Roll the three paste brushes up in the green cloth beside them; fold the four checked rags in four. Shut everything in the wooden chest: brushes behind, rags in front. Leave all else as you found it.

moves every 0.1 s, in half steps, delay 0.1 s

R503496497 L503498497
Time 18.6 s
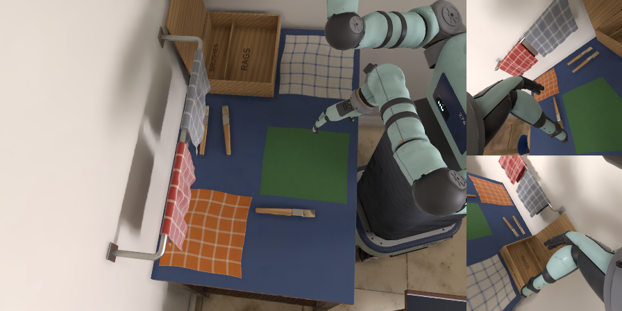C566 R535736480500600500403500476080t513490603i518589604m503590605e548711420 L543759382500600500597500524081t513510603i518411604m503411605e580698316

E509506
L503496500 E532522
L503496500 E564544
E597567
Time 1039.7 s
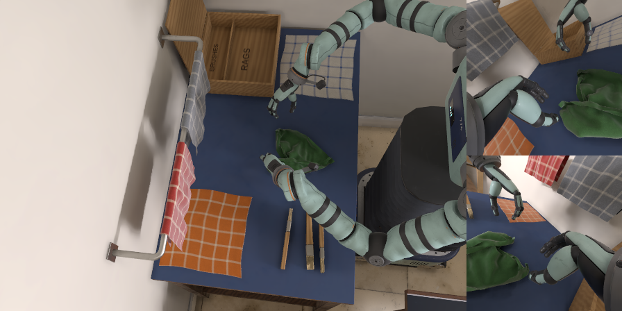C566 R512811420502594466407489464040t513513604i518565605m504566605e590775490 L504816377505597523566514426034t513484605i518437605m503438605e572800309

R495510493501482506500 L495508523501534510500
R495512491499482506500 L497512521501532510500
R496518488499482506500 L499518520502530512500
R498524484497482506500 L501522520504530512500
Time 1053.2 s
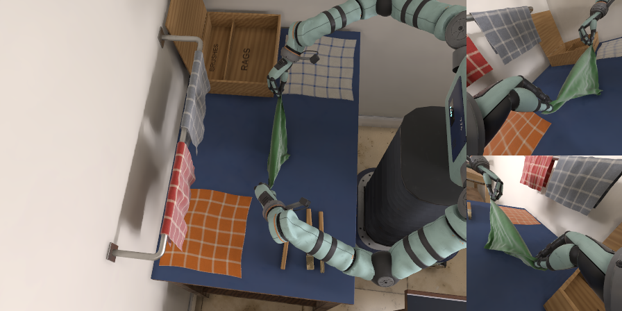C566 R509809438502589455409483462000t514535605i519542606m503538605e597774496 L498809354511591540572520434000t512463605i518457606m502461606e574796294

R503494508 L501494492
L501496494
hold
R502496500
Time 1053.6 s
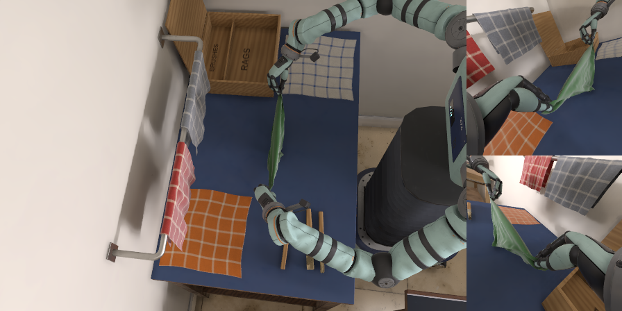C566 R509808439502589455409483462000t514535605i519542606m503538605e597774496 L498808352511591540572520434000t512463605i518457606m502461606e574796293

hold
hold
R502494502 L501494496
R503494506 L501492494
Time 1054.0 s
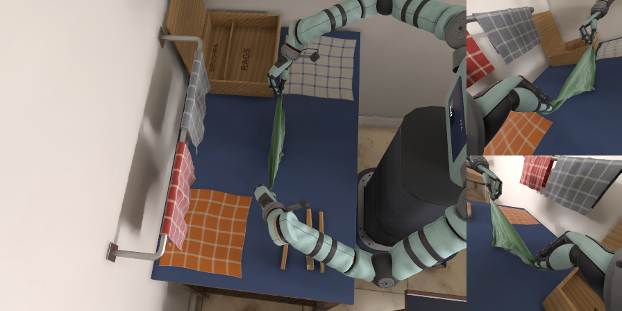C566 R509808440502589455409483462000t514535605i519542606m503538605e597774496 L498808352511591540572520434000t512463605i518457606m502461606e574796293

R503492508 L501492492
R503492508 L501492492
R503494506 L501494494
hold
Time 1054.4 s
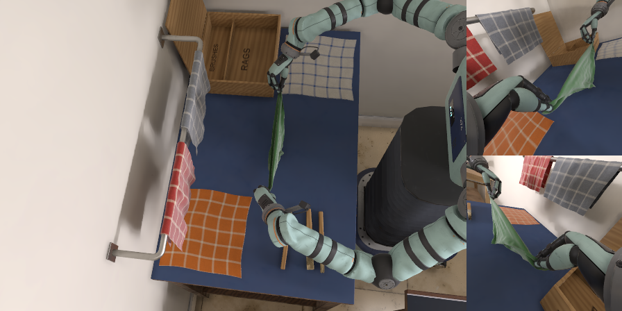C566 R509807441502589455409483462000t514535605i519542606m503538605e598774497 L498807351511591540572520434000t512463605i518457606m502461606e573795292

hold
R502496502 L501496496
R503494506 L503494494
R503492508 L503492492
R503492510 L501492490
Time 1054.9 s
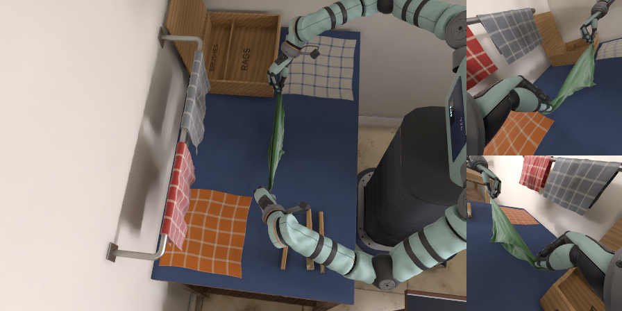C566 R509807441502589455409483462000t514535605i519542606m503538605e598773497 L498807350511591540572520434000t512463605i518457606m502460606e574795292

R503492510 L501492490
L501494492
hold
R502496504
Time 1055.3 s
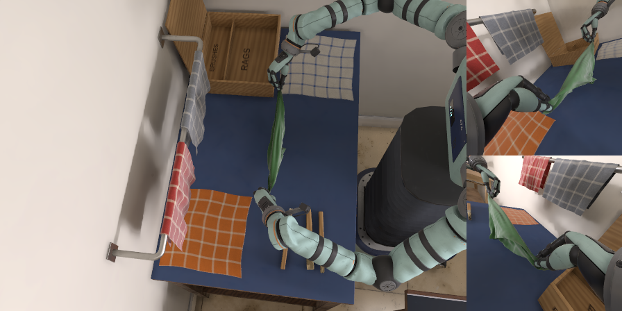C566 R510806442502589455409483462000t515535605i519543606m503538605e598773498 L498806349511591540572521434000t512463605i518456606m502460606e574795291

hold
hold
hold
hold
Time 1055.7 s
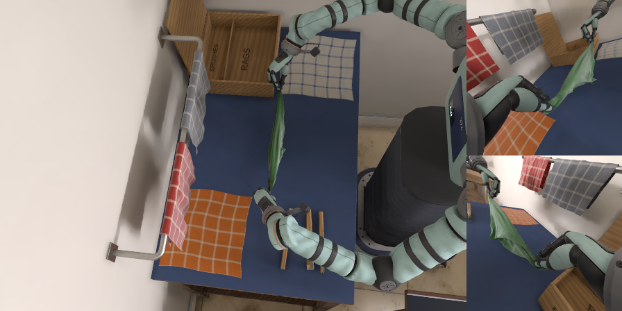C566 R510806442502589455409483462000t515535605i519543606m503538605e598773498 L498806349511591540572521434000t512463605i518456606m502460606e574795291

hold
R502492500 L500492498500498500500
R500486498 L500484500e495500509
R497476494500502502500 L498476500502496500500e493496507
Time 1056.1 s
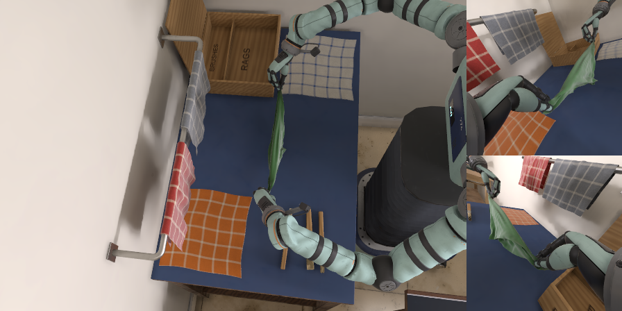C566 R509805442502589455409483462000t515535605i519543606m503538605e598772498 L498805350511591541573520435000t512463605i518456606m502460606e573795292

R495468491500504502500 L496470502502494500500
R495464489 L497464504500494500500
R495462489500504502500 L497462506502494500500
R492462487 L495462509502494498500
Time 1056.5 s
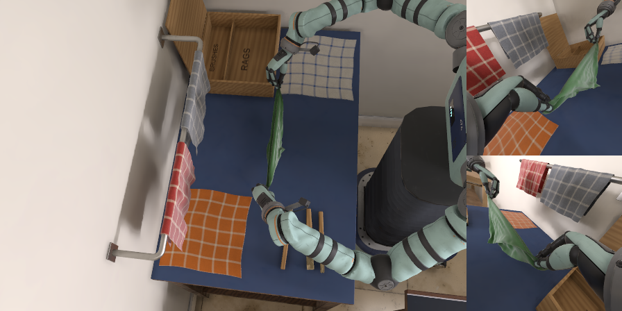C566 R508798440500589455408481464000t514535605i519543606m503538605e596769498 L497798351509590542576521439000t512463605i518456606m502461606e571793291

R492462485500504502500 L495460509502494498500
R494462485 L497462508502492500500
R494462485498504500500 L497462508502492500500
R494462485498504502500 L497462508502494500500
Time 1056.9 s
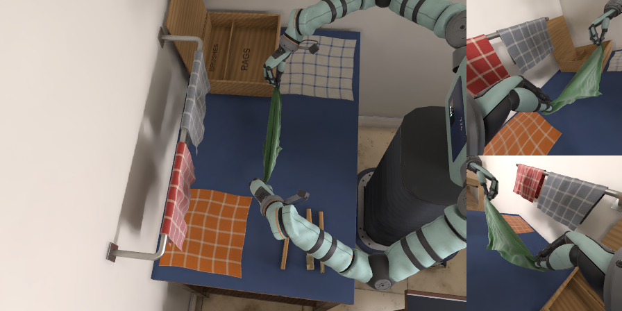C566 R506791436498589454408481467000t514535605i519542606m503538605e593765497 L495791353508589544580521443000t512463605i518457606m502461606e568789291

R494462487 L497464508502494500500
R494464487500504502500 L497464508502494500500
R494468487 L499468506502494498500
R497474490 L499474504
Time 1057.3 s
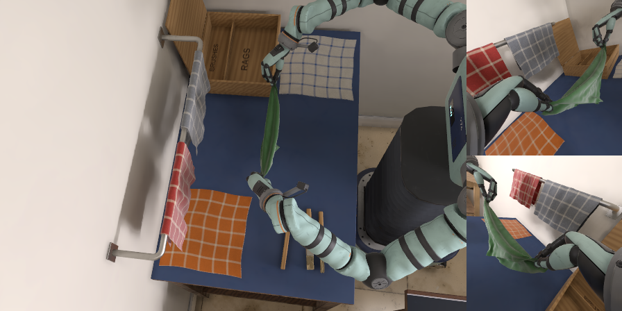C566 R504783433496589454407480469000t514535605i519542606m503538605e591762496 L494784355507589545582521447000t512463605i518457606m502461606e566785292

R499482494498502500500 L500482502500498500500
R501490496 L502490502
hold
hold
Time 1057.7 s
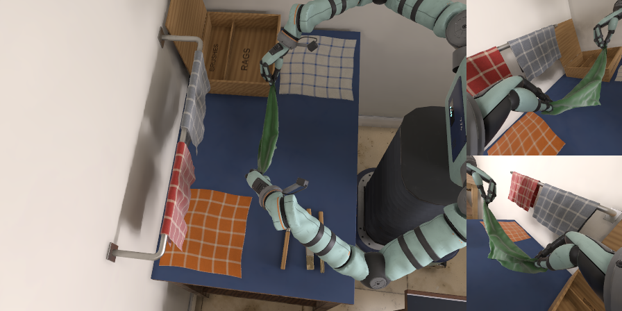C566 R503781432495589454407479470000t514535605i519542606m503538605e590761496 L494782355507589545583520448000t512463605i518457606m502461606e565784292

hold
hold
hold
hold
hold
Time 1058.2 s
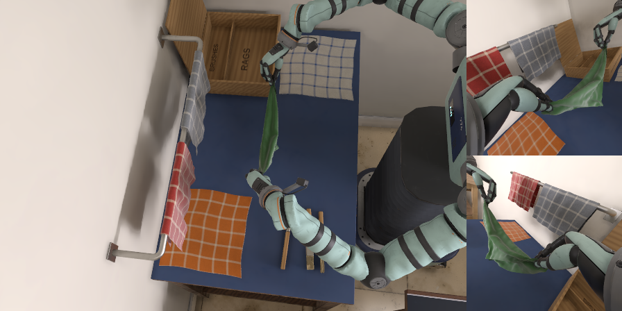C566 R503782432495589454407479470000t514535605i519542606m503538605e590761496 L494782355507589545583520448000t512463605i518457606m502461606e565784292

hold
hold
hold
hold
hold
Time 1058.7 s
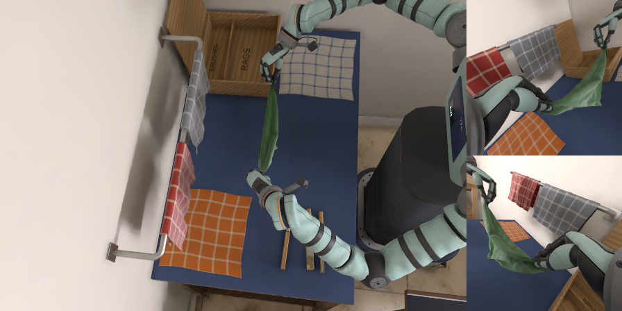C566 R503782432495589454407479470000t514535605i519542606m503538605e590761496 L494782355507589545583520448000t512463605i518457606m502461606e565784292

hold
R496500501 L494500501
R486506504 L486504504e493504521
R475512507 L477510507
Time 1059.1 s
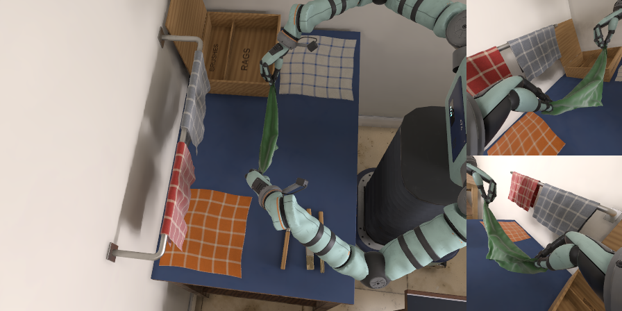C566 R502782433495589454407479470000t514535605i519542606m503538605e589762495 L492782356507589545583520448000t512463605i518457606m502461606e564785293

R465516509 L465516509
R457518512 L457520510
R455520512 L455520512
R457520512 L457520512
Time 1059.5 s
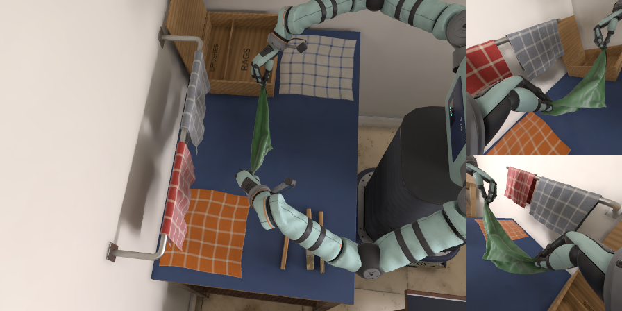C566 R492787435496588453407480470000t514535605i519542606m503538605e584764489 L482787358507589546583520447000t512463605i518457606m502461606e560783300

R459522511502500502500 L459524511500498502500
R465528509 L467530510
R473534508 L475534507
R483540506 L482540504
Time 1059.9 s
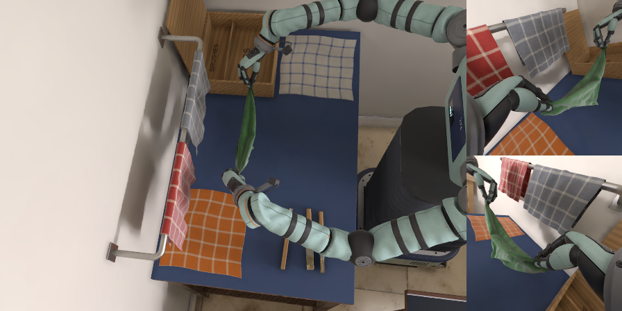C566 R485793437496589454407480469000t514535605i519542606m503538605e579767482 L475793360507589546583520448000t512463605i518457606m502461606e557781307

R493546505 L490544501
R501546506 L500546500
R511544505 L510544497
R524540501 L522538497
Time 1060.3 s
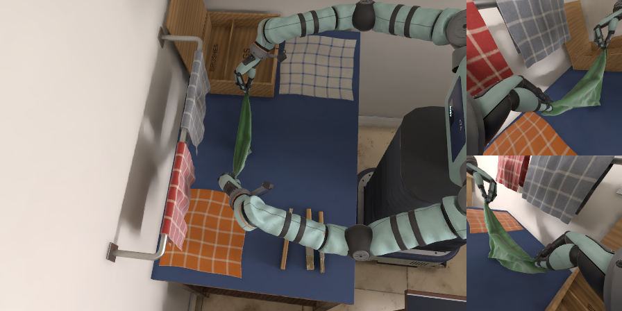C566 R483804439496589454407480469000t514535605i519542606m503538605e579772479 L473804361507589546583521448000t512463605i518457606m502461606e559784309

R534534500e525520519 L534534496
R542532501e529518522 L542534495
R544532500e533522522 L544534494
R544530500e531522518 L544532494
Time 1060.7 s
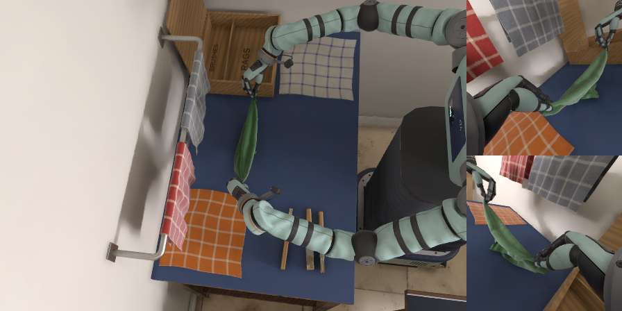C566 R490813439495589454407479470000t514535605i519542606m503538605e586777485 L480812360506589546583521448000t512463605i518457606m502461606e566793305

R544532500e533522518 L543532492
R546530498e532518516 L543530492
R548528498 L546528494
R548524498 L550524494
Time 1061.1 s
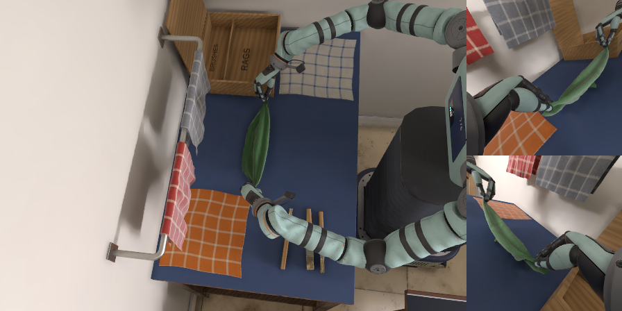C566 R500820439495589455407479470000t514535605i519542606m503538605e594781490 L489820358506589546583521448000t512463605i518457606m502461606e574800301

R550524496 L550522494
R552522495 L550522494
R550520496 L549522492
R548520496 L547520492e539524491
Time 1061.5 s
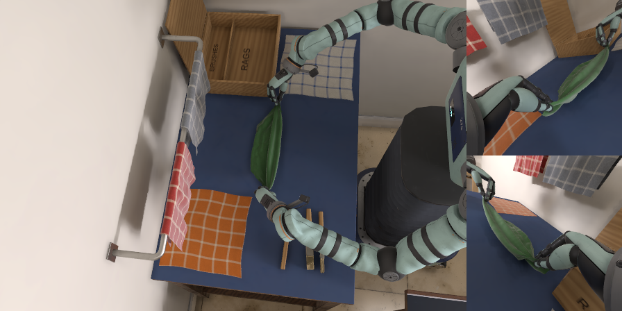C566 R511826439495589455407479470000t514535605i519542606m503538605e603783494 L500826357506589546583521448000t512463605i518457606m502461606e584806297

R544518496 L542518495e536522495
R532512498 L532512496
R522508497 L522506497
L510504499
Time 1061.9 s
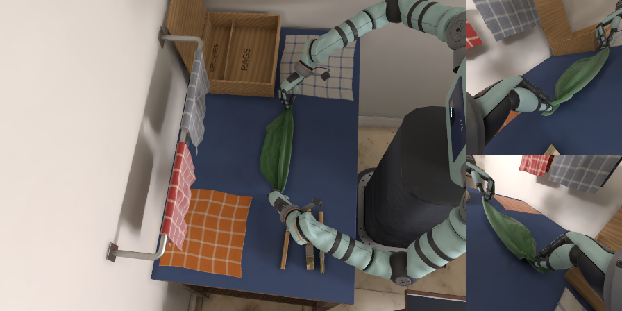C566 R518830438495589455407479470000t514535605i519542606m503538605e608785497 L508830356506589546583521448000t512463605i518457606m502461606e591810295

R504498499 L504500498
hold
hold
R508496497 L508496501
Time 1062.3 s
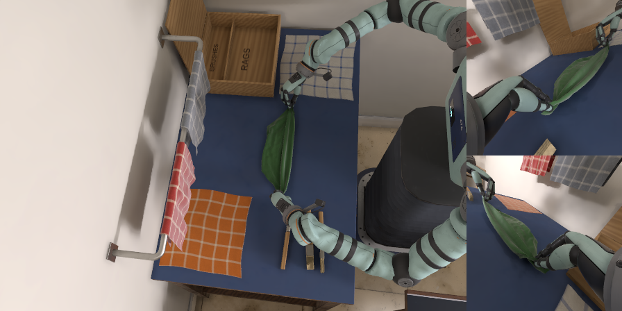C566 R519830438495589454407479470000t514535605i519542606m503538605e608785497 L509830356506589546583521448000t512462605i518457606m502460606e591810295

R516496496 L514496502
R526496495 L525496503
R533494492 L535494504
R539494489 L541494505
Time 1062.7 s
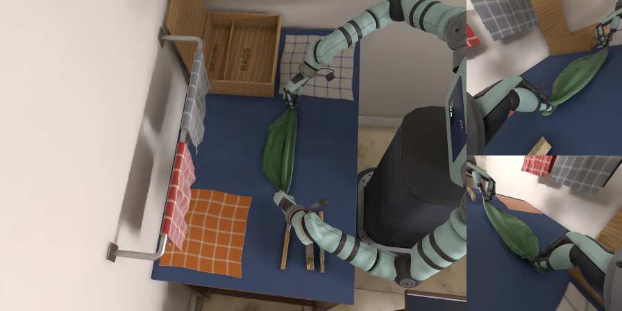C566 R524830437495589455407479470000t514535605i519542606m503538605e612784499 L514830357506589545583521448000t512463605i518457606m502461606e595811294

R541494491498500500500 L543494507
R541496491 L543496505
R541496489 L543496503
R541496489 L542496501e534510498
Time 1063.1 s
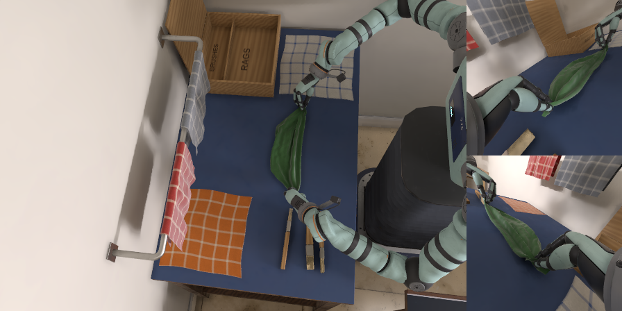C566 R532830435495589454407479470000t514535605i519542606m503538605e618784501 L522830358506589545583521448000t512463605i518457606m502461606e602813292

R543496488 L542498499
R541496489 L542498499
R537496491 L538498499
R527498492 L528498498
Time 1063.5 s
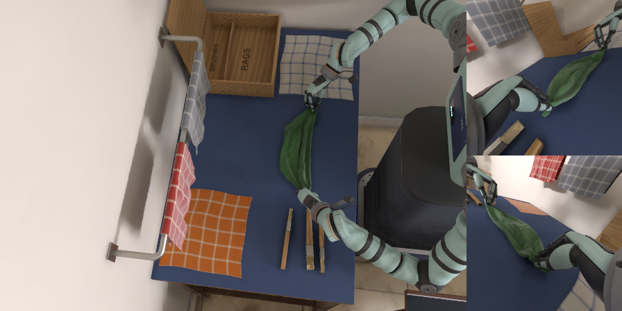C566 R540829433495589454407479470000t514535605i519542606m503538605e623785502 L532829358506589546583521448000t512462605i518457606m502461606e609815290

R502498500 L492496501500500500500
hold
hold
hold
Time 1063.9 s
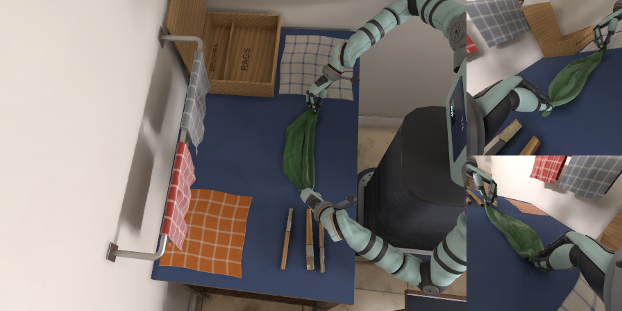C566 R540830433495589454407479470000t514535605i519542606m503538605e623785502 L531829358506589546583521448000t512462605i518457606m502460606e608814290

hold
Re503512494
R502496498e516536480
Re524556467 L500498500
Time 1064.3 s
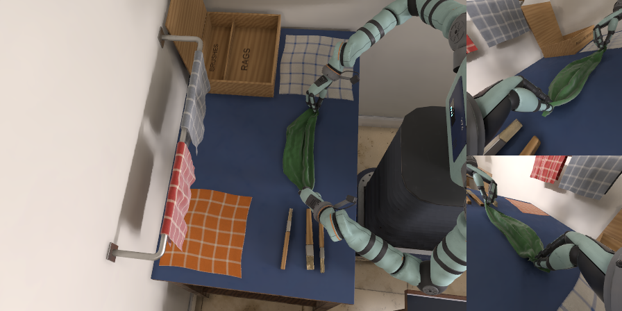C566 R540829433495589454407479470000t514535605i519542606m503538605e625788501 L531829358506589546583521448000t512462605i518457606m502460606e608814290

Re527564456
Re526566448
Re520554451
hold
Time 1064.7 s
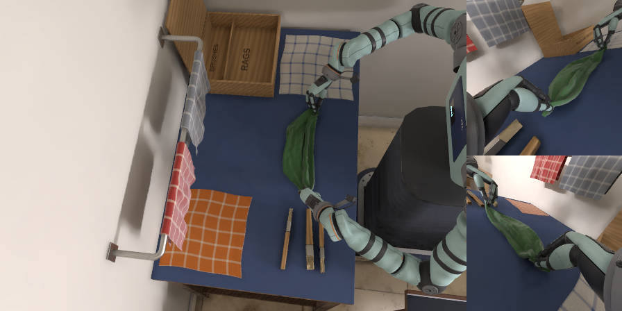C566 R540829433495588454407479470000t514535605i519542606m503538605e631801491 L531829358506589546583521448000t512462605i518457606m502460606e608814291

hold
R500496500
L502496500
R496490501 L498490498
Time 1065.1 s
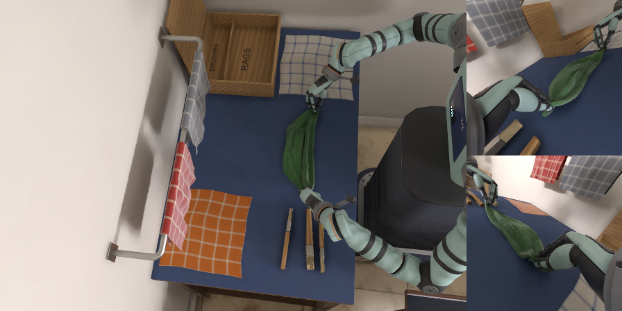C566 R540829433495589454407479470000t514535605i519542606m503538605e631802490 L531829358506589546583521448000t512462605i518457606m502460606e608814291

R490480499 L492480499
R482466500 L482466498
R476456501 L474456499
R470448500 L469450498
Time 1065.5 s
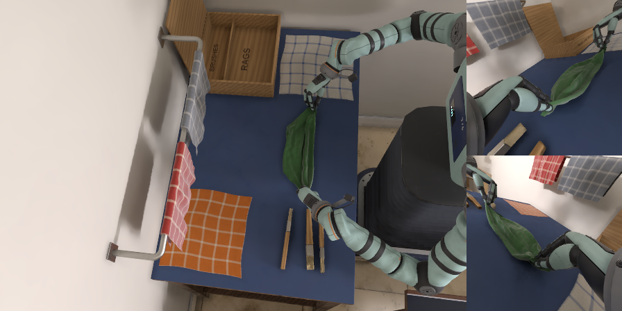C566 R537824433495589454407479470000t514535605i519542606m503538605e626799492 L527824358506589546583521448000t512463605i518457606m502461606e602812289

R468446500 L467444498e452482500
R468444502 L467442498
R468444502e456480502 L467444498
R466446500 L466446498
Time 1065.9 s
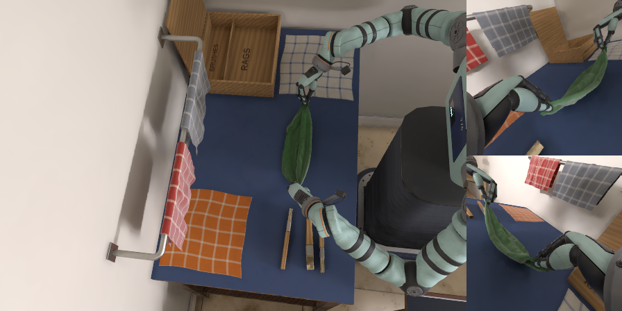C566 R529813434495589454407479470000t514535605i519542606m503538605e616794493 L520813358506589545583521448000t512463605i518457606m502461606e591807289

R462450501 L462450501
R456456504 L458456499
R452462504 L452462500
R448468503 L448468503
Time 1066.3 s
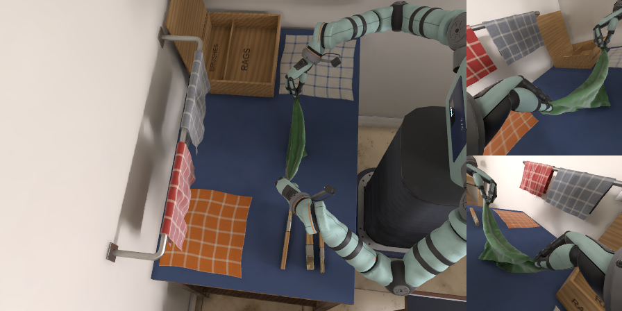C566 R520803434496588454407479470000t514535605i519542606m503538605e606789492 L510803358506589546583521448000t512463605i518457606m502461606e580800290

R444472503 L444472503500500500500e455474526
R444472505 L444472503e455474530
R444472505 L444472503
R444472505 L444472501
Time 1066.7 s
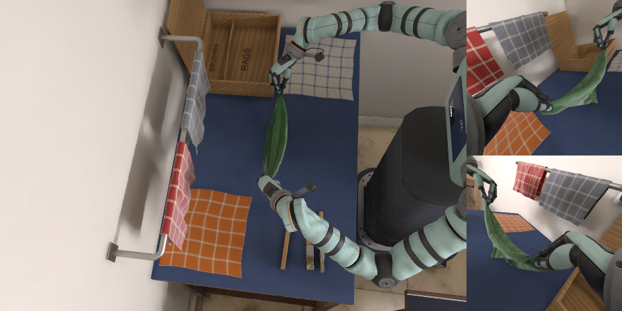C566 R507797435496588453407480470000t514535605i519542606m503538605e594784488 L497797358507589546583520448000t512463605i518457606m502461606e570794295

R444474505 L444474501
R446484505 L446482503
R446494505 L446492505
R448504505 L448504505
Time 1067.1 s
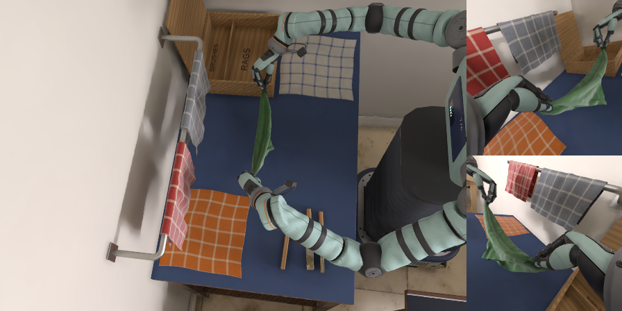C566 R494793436496588453407479470000t514535605i519542606m503538605e584779482 L484793359507589546583520448000t512463605i518457606m502461606e562786301

R454512506 L454514506
R468514504 L468514504
R480510503 L482508502
R492502501 L492502501
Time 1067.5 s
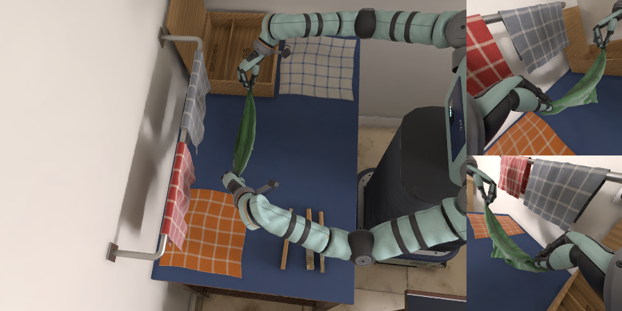C566 R484796438496588453407479470000t514535605i519542606m503538605e579777476 L474796360507589546583520448000t512462605i518457606m502460606e558782307

hold
hold
hold
hold
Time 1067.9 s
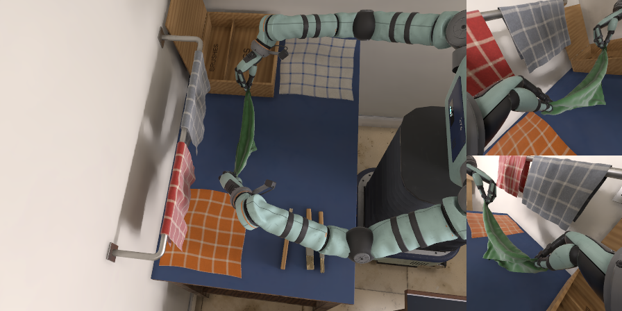C566 R484797437495588453407479470000t514535605i519542606m503538605e578777475 L474797360507589546583520448000t512462605i518457606m502460606e558781307

hold
hold
R514496496 L514496496
R526494495 L525494493
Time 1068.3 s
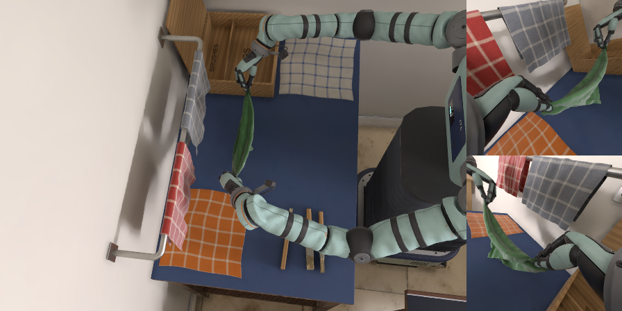C566 R484797437495588453407479470000t514535605i519542606m503538605e579777476 L474797360507589546583521448000t512462605i518457606m502460606e558782306

R541494491 L541494491
R557494489 L555492489
R567492485 L565492486
R569492485 L570494483e538532465
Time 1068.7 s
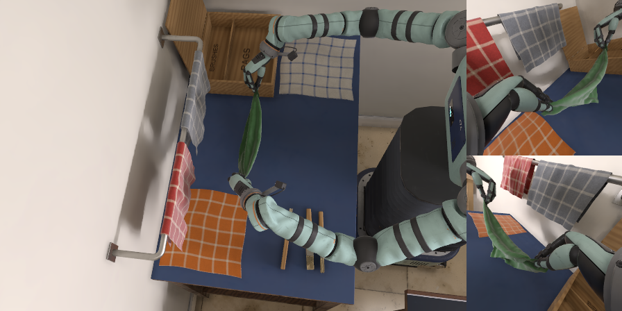C566 R495796435494589454407479470000t514535605i519542606m503538605e587782483 L486796357506589545583521448000t512462605i518457606m502461606e565789298

R571492485e542518525 L571494485
R571492485e539516523 L569494485
R569494485e539512523 L569494485
R569494485e539510523 L568494483
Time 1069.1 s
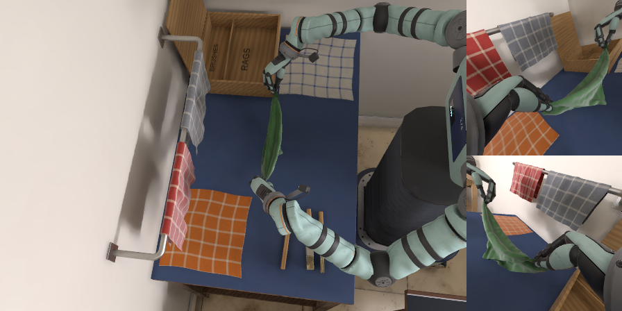C566 R509795432494589454407479470000t514535605i519542606m503538605e598785490 L499795355506589545583521449000t512462605i518457606m502461606e574795290

R569494485 L568496483
R566498483 L567500485
R557508487 L557508487
R547520488 L547518488
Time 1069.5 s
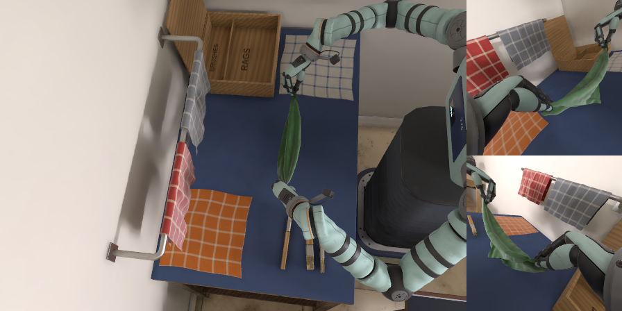C566 R523795429494589454407479470000t514535605i519542606m503538605e607787494 L513795351506589545583521449000t512462605i518457606m502461606e584798283

R535532489502500498500 L535530489e538524495
R525538491504500499500 L523538491
R509538495506502499500 L509540495498500498500
R496534497512506500500 L496538497496500499500
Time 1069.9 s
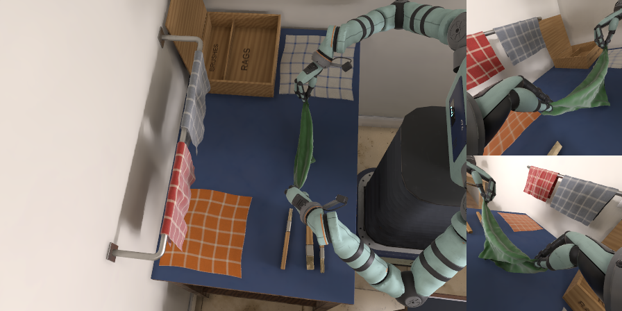C566 R530803427494589456407480470000t514535605i519542606m503538605e612791494 L520803349506589545583520448000t512462605i518457606m502461606e591803282

R482532498516508500500 L482534500494500499500
R472530502520508501500 L472532502492498499500
R470530502522508501500 L468530502492498501500
R470528502522510501500 L468528502492500501500
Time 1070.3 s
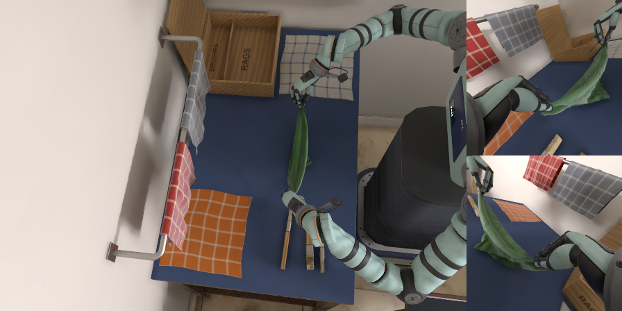C566 R525811427492594468405483473000t514535605i519543606m503538605e607793489 L515811349507591541584517448000t512462605i518457606m502460606e589804285

R470528500518510502500 L468528502492500499500
R468530502516508502500 L468528502494498501500e481504527
R468528502512504500500 L468524502496498501500e481504529
R468528504506502501500 L468524504
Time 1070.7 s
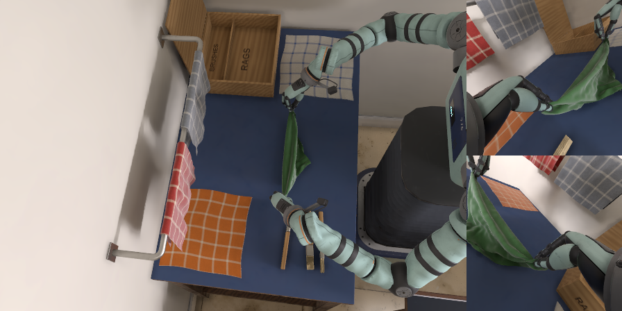C566 R517819428490598482404486477000t514535605i519543606m503538605e602795484 L507818350507593537584514447000t512462605i518457606m502460606e585804290

R466526504502502502500 L466522504
R466526504 L467522506
R466526504 L466522504
R466526504 L466522504
